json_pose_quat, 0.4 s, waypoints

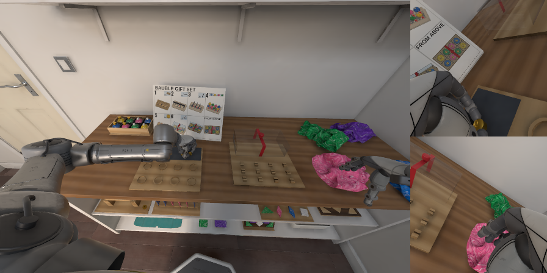R 477 -401 958, 0 0 -100, 100 0 0, 104, tips 9 -10 133, 25 112 135, 6 113 135, -11 113 131. L 581 216 813, 0 0 -100, -92 39 0, 4, tips 17 -37 123, 18 -67 124, 7 -47 80, -11 -44 71. Base. Head 14 42. Camera 135 19 1373, 72 18 -67, 24 -97 0
{"right": {"position": [0.477, -0.401, 0.958], "rotation": [0.000, -0.707, -0.707, 0.001], "gripper": 0.104, "thumb": [0.009, -0.010, 0.133], "index": [0.025, 0.112, 0.135], "middle": [0.006, 0.113, 0.135], "ring": [-0.011, 0.113, 0.131]}, "left": {"position": [0.581, 0.216, 0.813], "rotation": [0.000, -0.552, 0.834, -0.002], "gripper": 0.004, "thumb": [0.017, -0.037, 0.123], "index": [0.018, -0.067, 0.124], "middle": [0.007, -0.047, 0.080], "ring": [-0.011, -0.044, 0.071]}, "base": [0.000, 0.000, 0.000], "head": [0.244, 0.733]}

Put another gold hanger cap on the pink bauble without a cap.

{"right": {"position": [0.478, -0.401, 0.958], "rotation": [0.000, -0.707, -0.707, 0.002]}, "left": {"position": [0.589, 0.236, 0.849], "rotation": [-0.001, -0.581, 0.814, -0.001], "gripper": 0.000, "thumb": [0.017, -0.044, 0.120], "index": [0.019, -0.061, 0.120], "middle": [0.007, -0.047, 0.076], "ring": [-0.011, -0.044, 0.067]}}
